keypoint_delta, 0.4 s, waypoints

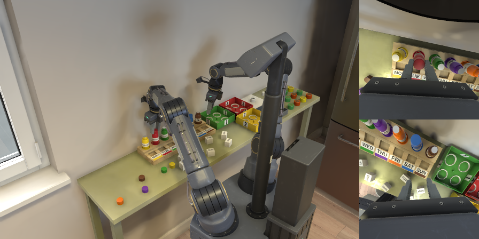R 138 891 1529, -15 99 5, 34 0 94, 37. L -145 938 1416, -12 99 11, 68 0 73, 27. Camera 1053, -1 53 85, 100 2 0

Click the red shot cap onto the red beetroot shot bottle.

R500500500 L500507500507499507493499492
